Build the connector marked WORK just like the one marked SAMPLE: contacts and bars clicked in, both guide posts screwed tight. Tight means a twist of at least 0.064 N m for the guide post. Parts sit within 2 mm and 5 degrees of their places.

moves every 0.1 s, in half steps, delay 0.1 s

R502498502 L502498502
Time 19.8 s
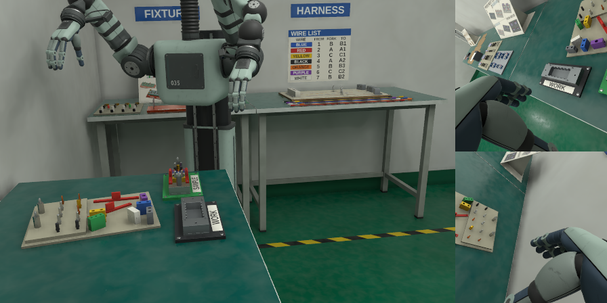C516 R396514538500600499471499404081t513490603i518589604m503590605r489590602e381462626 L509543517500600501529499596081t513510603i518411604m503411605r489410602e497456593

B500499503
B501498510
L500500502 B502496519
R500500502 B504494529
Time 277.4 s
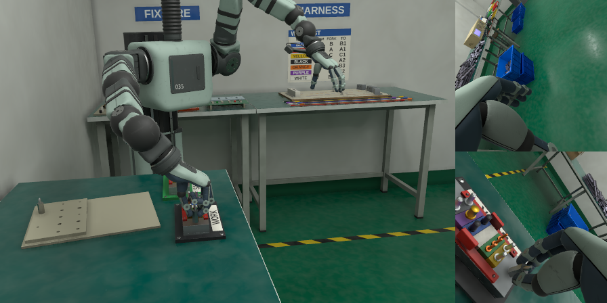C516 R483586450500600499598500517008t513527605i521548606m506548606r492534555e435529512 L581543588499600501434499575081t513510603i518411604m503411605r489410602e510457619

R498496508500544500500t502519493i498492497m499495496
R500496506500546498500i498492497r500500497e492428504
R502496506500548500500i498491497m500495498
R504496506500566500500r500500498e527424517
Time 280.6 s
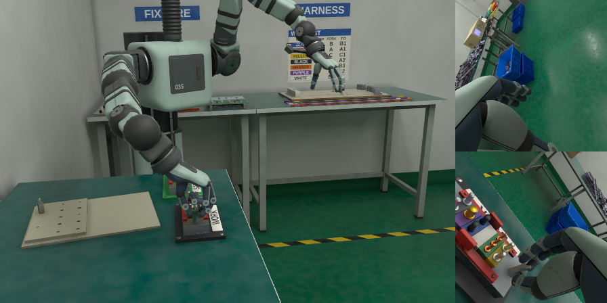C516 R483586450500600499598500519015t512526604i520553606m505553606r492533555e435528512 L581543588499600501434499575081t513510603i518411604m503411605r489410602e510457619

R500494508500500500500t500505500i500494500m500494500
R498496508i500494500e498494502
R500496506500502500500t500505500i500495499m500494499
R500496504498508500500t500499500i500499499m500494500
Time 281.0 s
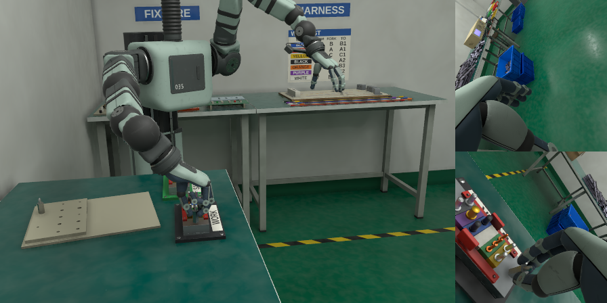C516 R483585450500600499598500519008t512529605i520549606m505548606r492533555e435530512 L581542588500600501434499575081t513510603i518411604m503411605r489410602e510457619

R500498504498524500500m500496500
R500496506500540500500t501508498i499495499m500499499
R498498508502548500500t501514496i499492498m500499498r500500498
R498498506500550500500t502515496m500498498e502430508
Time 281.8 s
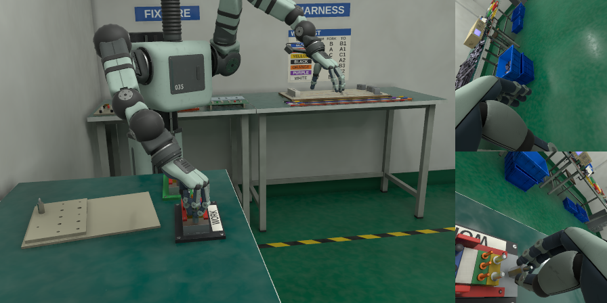C516 R483586450501600499584499446004t510530604i520547606m505546605r492533552e432501514 L581543588499600501434499575081t513510603i518411604m503411605r489410602e510457619

R502498506500616502500t506516494i498492497m499493496r500500498
R502498504500618502500i498491497r500500498
R504496504500620502500r500500498
R502496504498620502500m500494497r500501498
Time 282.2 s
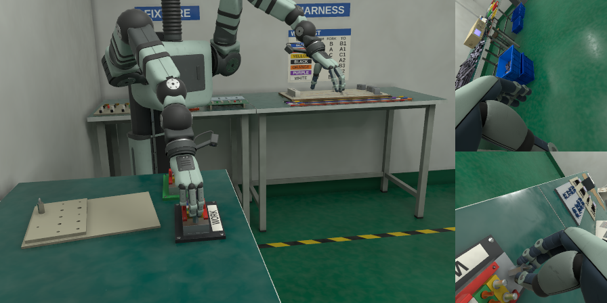C516 R483585450500600500515500401004t511530604i520548606m505545604r492533550e445492521 L581543588499600501434499575081t513510603i518411604m503411605r489410602e510457619

R504496504498598500500
R504496504498554500500
hold
Rr500501499
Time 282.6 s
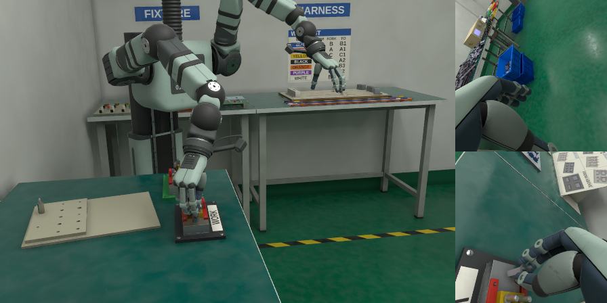C516 R483585451499600499460499408004t511530604i520547606m505545604r492534548e459501525 L581543588499600501434499575081t513510603i518411604m503411605r489410602e510457619

hold
R504496504500502498500t503509497i499495498m500497499
R504494502t500501500i500499500m500499500r500499501
R502488502502480500500t500499500i500501500m500501500r500499501
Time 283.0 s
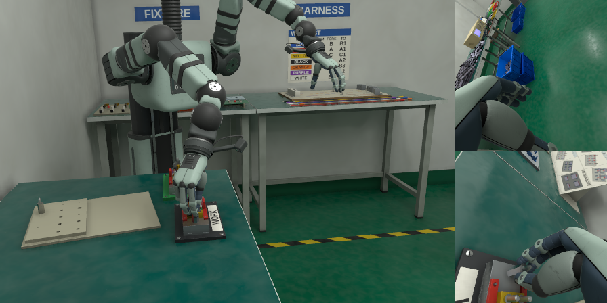C516 R483585451500600498459499409004t511530604i520548606m505545605r492535547e460502525 L581542588499600501434499575081t513510603i518411604m503411605r489410602e510457619

R502480502502432500500
R502478504502394500500t501500499i500501499m500501499
R500482506502382498500t501500500i500502500
R500488504502380498500t501496500i500506500m500505500r500500501
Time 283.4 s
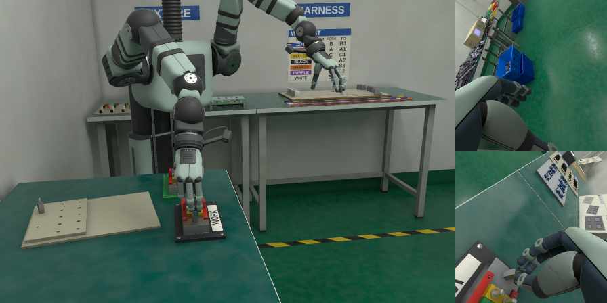C516 R483582451499600499512499401007t511529604i520549606m505547605r492534548e450492523 L581543588499600500434499575081t513510603i518411604m503411605r489410602e510457619

R500494502500380498500t501497500i500504500r500499504
R500502500500380500500t501498500m500505501r500499505
R500508502500378500500r500499505
R498512504500392500500r500500504
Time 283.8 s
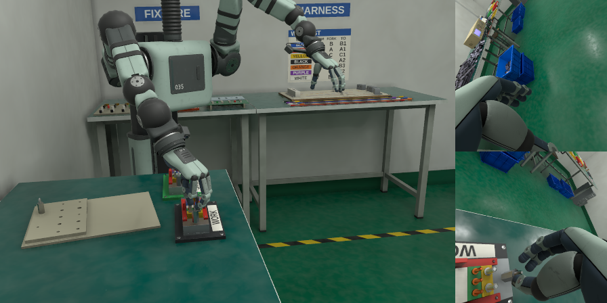C516 R484581450500600499583499444014t512526604i520553606m505552605r492533552e435493517 L581543588499600501434499575081t513510603i518411604m503411605r489410602e510457619

R494512504500426500500e477592473
R496510504500452500500e485574485
R498506504500462500500e497572488
R500506506500464500500
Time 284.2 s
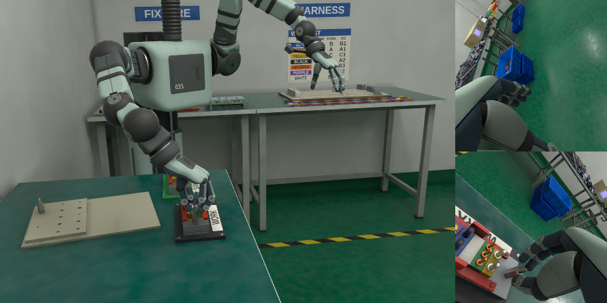C516 R483584450500600498600500493015t512525604i520553606m505553605r492533555e430510511 L581542588499600501434499575081t513510603i518411604m503411605r489410602e510457619

R500506504500464500500e522584499
R500508502500466502500
R498506506500478500500
Rt500501500i500498500m500499500e514520503
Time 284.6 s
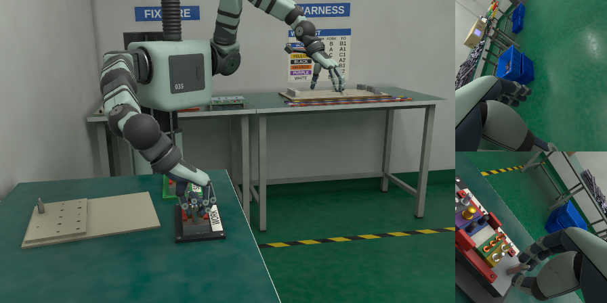C516 R483586450500600499598500518015t512525604i520553606m505553605r492533555e434528512 L581542588499600501434499575081t513510603i518411604m503411605r489410602e511457619

Rt500504500i500495500m500495500
Rt500505500i499494500
R500496506500502500500i499494500m500495500
R500496506500504500500t500505500i499499500m500495500
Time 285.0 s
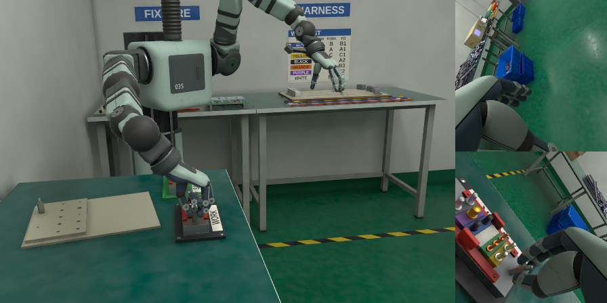C516 R483586450500600499598500519008t512528605i520550606m505549605r492533555e435530512 L581542588500600500434499575081t513510603i518411604m503411605r489410602e510456619

R502496504500518500500t501500500i500499499m500494500
R500498504500534500500t501504499i500496499m500499499
R498498508500546500500t501510497i499493498m499498498r500501499
R498498508500548500500t501514495i499492498m499497497r500500497
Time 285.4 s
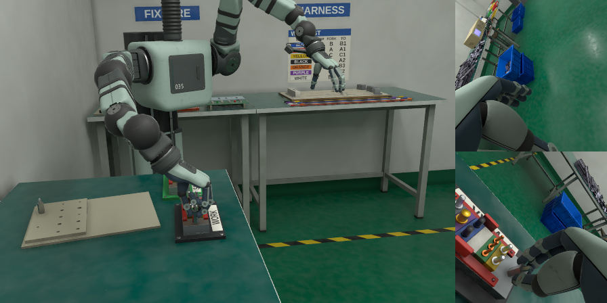C516 R483586450500600499600500502007t512528605i520548606m506546606r492533555e431522511 L581542588499600501434499575081t513510603i518411604m503411605r489410602e510457619

R500498506500552500500t502514495m499495497e511430513
R504496506500574500500t504514495i498492497m500494497r500500498
R502496506500600500500t505515495i498491497m500493497r500500498
R502496506500614500500t505516494i497491496m500494497r500500498
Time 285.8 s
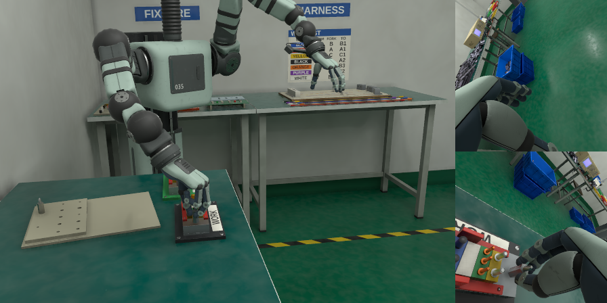C516 R483586450500600499590499455004t510530604i521547606m505546605r492534552e432504513 L581543588499600501434499575081t513510603i518411604m503411605r489410602e510457619

R502498506500618500500r500500498
R504498506500618502500i497490496r500500498
R504496504500618502500
R504496502498620502500t505514495i497488496r500500498
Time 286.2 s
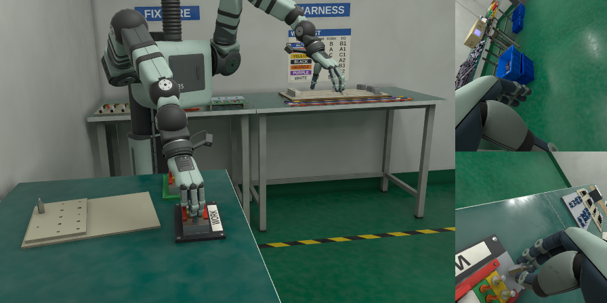C516 R482586450500600500526500403002t511531604i520548606m505544604r492534550e442492519 L581542588499600501434499575081t513510603i518411604m503411605r489410602e510457619

R504496502498616502500m500497499r500501498
R504496504498578500500
R504496504498534500500t505513496i498492497m500499500
R502494504t502505499i500497499
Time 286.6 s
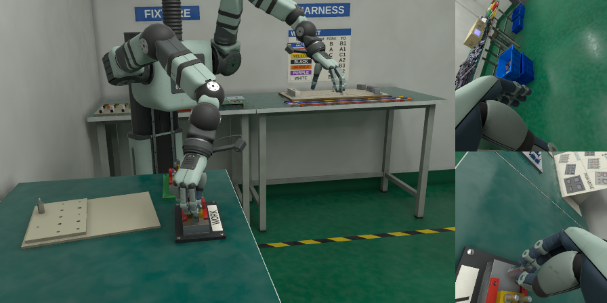C516 R483586451500600499461499408003t511530604i520547606m505543604r492535548e458501524 L581543588499600501434499575081t513510603i518411604m503411605r489410602e510457619

R502490502500494500500t500499500i501500500m500501500r500499501
R502484502502454500500i500501500
R502476502502410498500m500501499
R504476504502386498500t500500499i499501499m500501499
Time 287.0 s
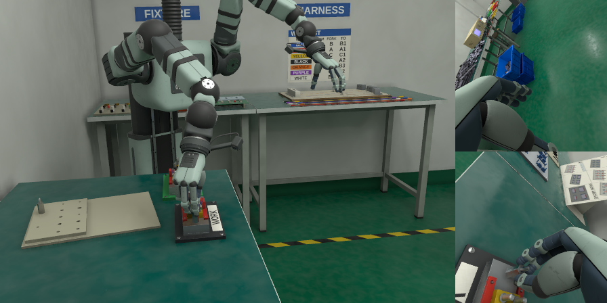C516 R483583450499600499491499400006t510528604i520548606m505544604r492534549e451494523 L581543588499600500434499575081t513510603i518411604m503411605r489410602e510457619

R504484504502380498500t500498500i500503500m500504500
R500492502502380500500t501496500i500505499m500507501r500500503
R500498502500380500500t502498501m500507502r500500504
R500506502500380500500t502499500r500500505
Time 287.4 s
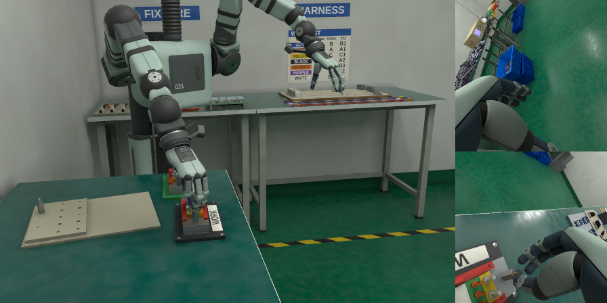C516 R483581450500600499570499428013t511526604i520552605m505550604r492534551e435492518 L581543588499600500434499575081t513510603i518411604m503411605r489410602e511457619

R500512504500382500500i500501500r500500504
R496512504500408500500m500501500
R496510504500440500500e485584479
R498508506500460500500e491568485
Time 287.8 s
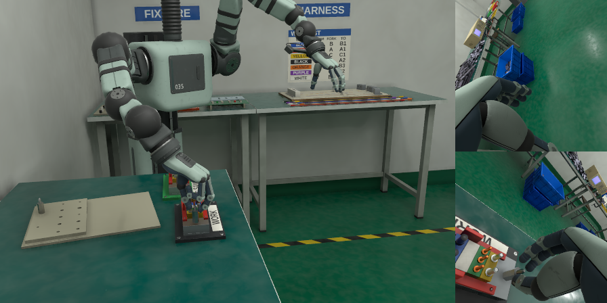C516 R483583450500600498598500482014t512526604i520553605m505552605r492534555e431506512 L581543588499600501434499575081t513510603i518411604m503411605r489410602e511457619

R498506506500464500500e502572492
R500508504500464500500r500500501
R500508500500464502500e534592508
R498508504500470500500e541578512
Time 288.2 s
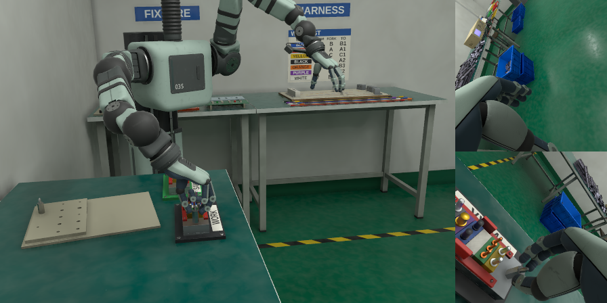C516 R483585450500600498600500509014t512526604i520553605m505552605r492534555e431521511 L581542588499600500434499575081t513510603i518411604m503411605r489410602e510457619

hold
Rt500502500i500498500m500498500
R500494508t500504500i500495500m500495500
R500496508500502500500
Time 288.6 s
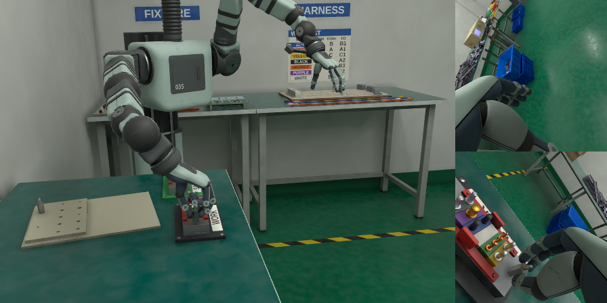C516 R483586450500600499598500519013t512527604i520552605m505551605r492534556e436530512 L581543588499600501434499575081t513510603i518411604m503411605r489410602e510457619

Rt500504500i500495500m500495500
R500498504500508500500t500499500i500495500m500499500
R502498506498526500500t501504499i499498499m500498499
R500496506500542500500t501511497i499496498m500497498r500500498
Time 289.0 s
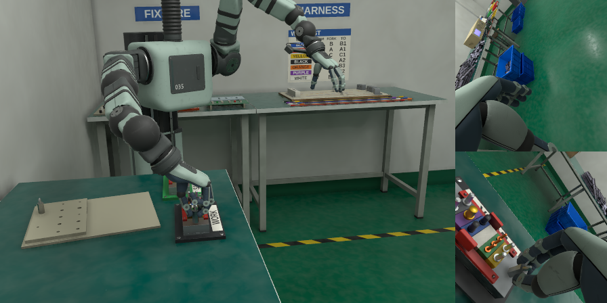C516 R483586450500600499599500515008t512527605i520548606m505547605r492534556e435528512 L581543588499600501434499575081t513510603i518411604m503411605r489410602e510457619

R496496508500548498500t502512496i499498498m500497498
R500496506500548500500i499497498m500497498r500500497e504428508
R504496506500562500500t503510497i499495498m500496498
R504496504500588500500r500500498e533416524
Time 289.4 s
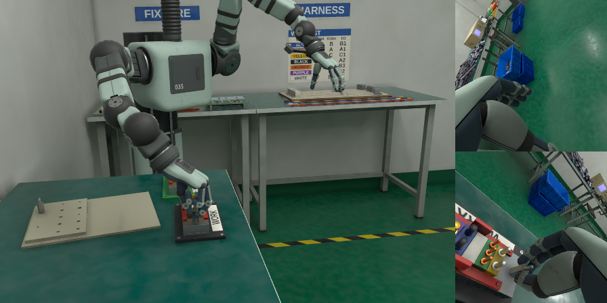C516 R483586450500600499598500479005t511530604i520549605m505547604r492534553e430510511 L581542588500600501434499575081t513510603i518411604m503411605r489410602e510457619

R502496504500610500500t503512496i499494498r500500498
R502496504500618500500t503514495m500495498r500500498
R504496504500618500500i498493498r500500498
R504496504500618502500m500494497r500500498
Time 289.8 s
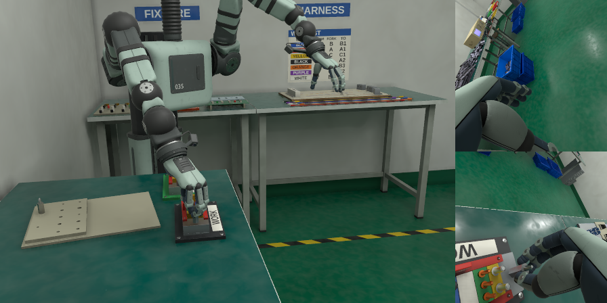C516 R483586450500600500554500416004t512530604i520548605m505546604r492534551e437494517 L581543588499600501434499575081t513510603i518411604m503411605r489410602e511457619

R504496502498618502500r500500498
R502496502498620502500
R502496504498600500500
R502496504498554500500t503515495r500501499
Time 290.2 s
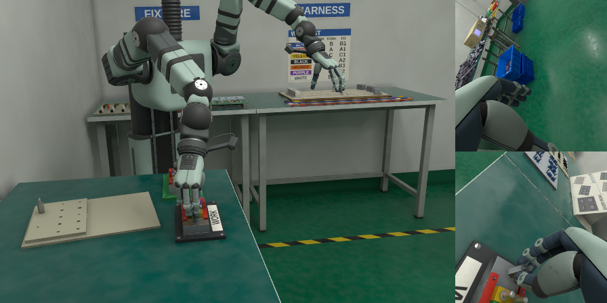C516 R483586451499600499467499406005t512530604i520548605m505546604r492534549e458500524 L581543588499600501434499575081t513510603i518411604m503411605r489410602e510457619

hold
R502496504500502498500
hold
Rt504514495i498492497r499501499
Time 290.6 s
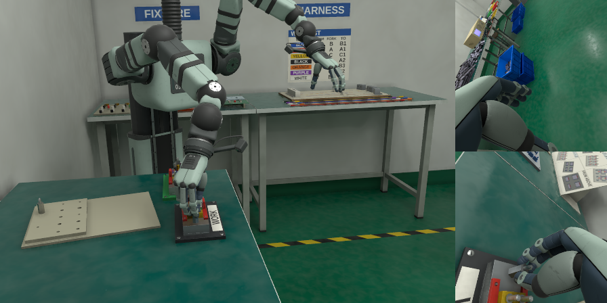C516 R483586451500600499460499408004t512530604i520548605m505546604r492535548e459502525 L581542588499600501434499575081t513510603i518411604m503411605r489410602e510457619

R502494502t502508498i499496499m500497499r500501499
R500492502500502500500t500501500i500499500m500499500r500499500
R500488502500480500500t500499500i500501500m500501500r501499501
R500482500500434500500
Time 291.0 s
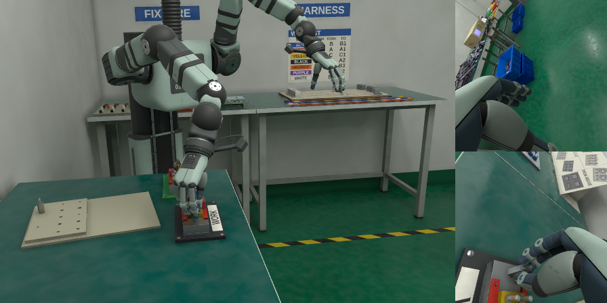C516 R483585451500600499461499408006t512529604i520549606m505547605r492535548e459502525 L581543588499600501434499575081t513510603i518411604m503411605r489410602e510457619

R500476502502396498500t500500499i500501499m500501499
R500480506502382498500t500500499i500502500m500501499
R498488504502380500500t500497500i500504500m500504500r499500503
R500496502500378500500m500504501r499499505
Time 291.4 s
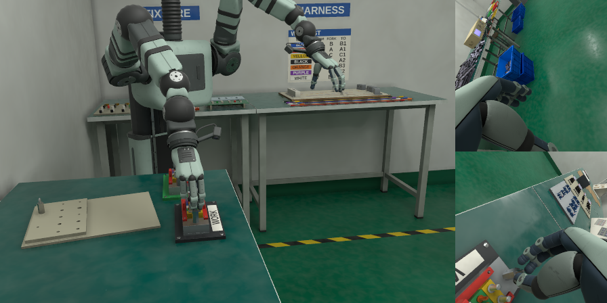C516 R483581451500600499532499405009t512528604i520550605m505548604r492534548e445490522 L581542589499600500434499575081t513510603i518411604m503411605r489410602e510456619

R500502502500378500500t501498501m500504501
R498510502500378500500r500500504
R496512504500394500500
R494512506500426500500r500500502e479592473
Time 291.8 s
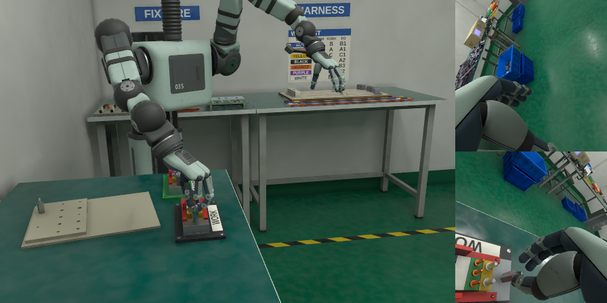C516 R484582450500600499596499471015t512526605i520553605m505553605r492534554e432503513 L581543588499600501434499575081t513510603i518411604m503411605r489410602e511457619

R496510506500452500500e487574485
R498508504500464500500e497570490
R500506504500464500500e506572494
R500506504500464500500
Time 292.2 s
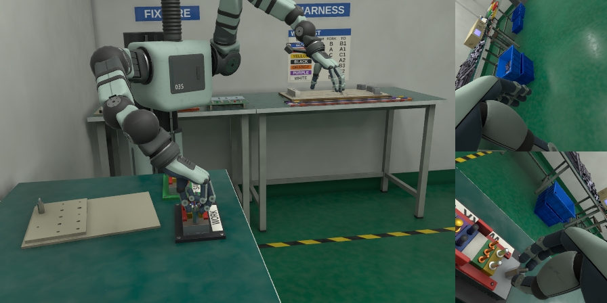C516 R483584450500600498600500499015t513526605i520553605m505553605r492534555e430514511 L581542588499600500434499575081t513510603i518411604m503411605r489410602e510457619

R500506502500466502500
R498506506500476502500
Rt500502500i500499500m500499500e516524507
R498494506500500498500t500505500i500496500m500496500
